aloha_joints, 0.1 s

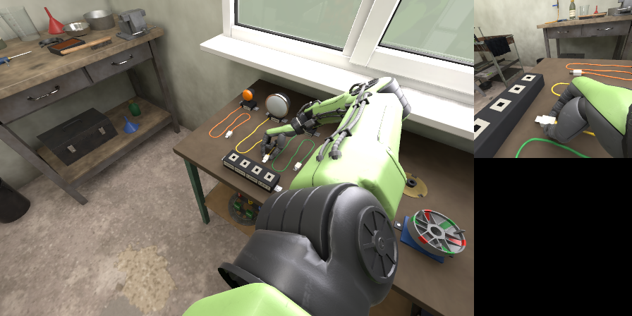R joints -51 85 59 64 106, 292 -535 13, -5 63 -78, 100 8 0, 4, tips 16 33 124, 16 59 125, 7 44 68, -10 41 59. Torso joints 620. Base. Head -54 50. Camera 95 -63 591, 37 -52 -76, -81 -58 0
[-0.893, 1.489, 1.037, 1.121, 1.857, 0.04, 0.016, 0.033, 0.124, 0.016, 0.059, 0.125, 0.007, 0.044, 0.068, -0.010, 0.041, 0.059, 0.620, 0.000, 0.000, 0.000, -0.951, 0.870]

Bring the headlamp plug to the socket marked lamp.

[-0.892, 1.489, 1.034, 1.126, 1.858, 0.00, 0.017, 0.049, 0.118, 0.019, 0.043, 0.119, 0.007, 0.044, 0.066, -0.010, 0.041, 0.057, 0.620, 0.000, 0.000, 0.000, -0.951, 0.870]
